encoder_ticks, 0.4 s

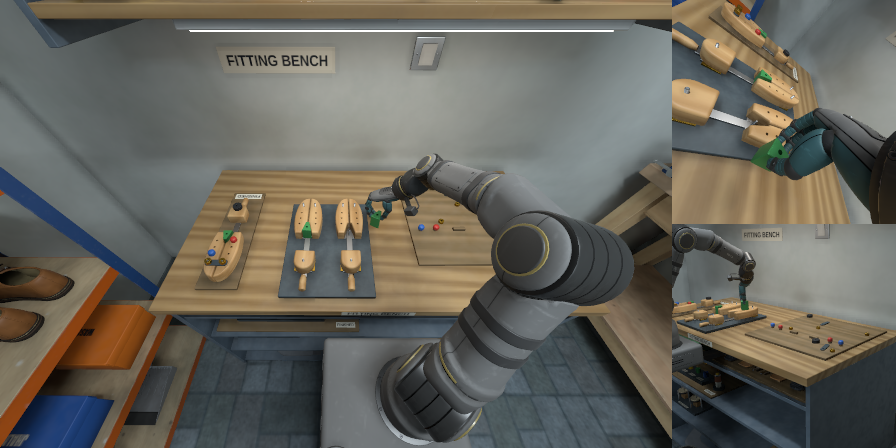R joints 51 21 50 103 22 48 -78, 488 37 114, 0 -1 -100, 51 86 -1, 17, tips 12 24 104, 18 55 105, 3 51 105. Torso joints 474. Base. Head 0 49. Camera 17 158 622, 65 0 -76, 0 -100 0
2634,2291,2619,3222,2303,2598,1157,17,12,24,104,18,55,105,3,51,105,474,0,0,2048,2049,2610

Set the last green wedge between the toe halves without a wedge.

2480,2438,2636,3092,2180,2724,1063,2,14,36,101,18,46,103,4,48,104,474,0,0,2048,2048,2610
